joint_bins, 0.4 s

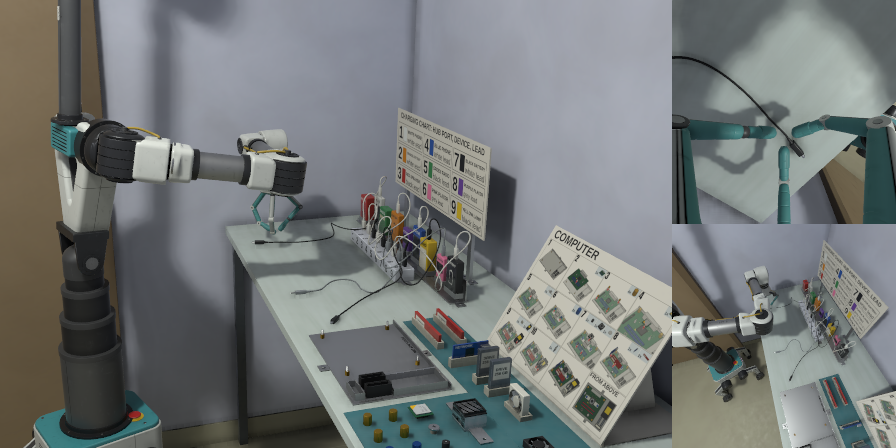R joints 84 26 -87 103 80 -91 -93, 579 -21 20, 0 0 -100, -99 16 0, 23, tips 0 -18 168, 16 9 168, -16 9 167. Torso joints 292. Base. Camera -624 -1906 796, 58 76 -31, 80 -60 1

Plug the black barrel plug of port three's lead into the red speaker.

120 122 123 128 119 133 135 35 128 128 128 128 128 128 128 128 128 128 128 128 128
